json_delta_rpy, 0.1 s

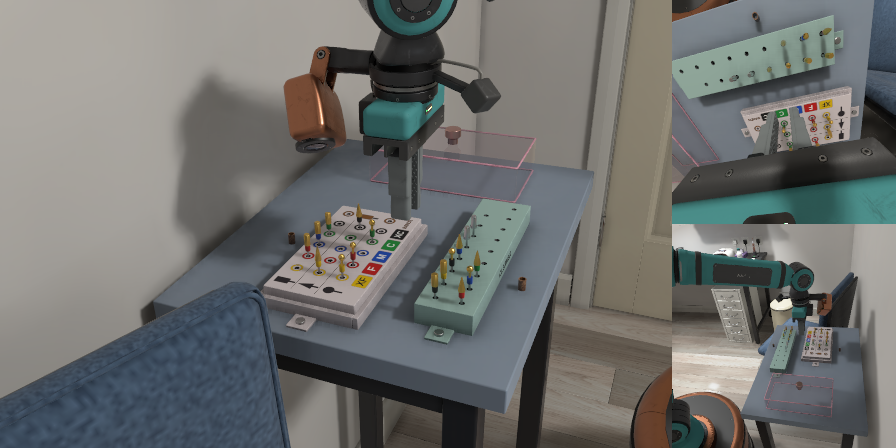R 429 471 86, 0 0 -100, -32 95 0, 17. Camera -24 1024 442, 63 -62 -47, -72 -69 -5

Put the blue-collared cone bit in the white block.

{"arm": {"position": {"x": -8.1, "y": -4.3, "z": -4.5}}}
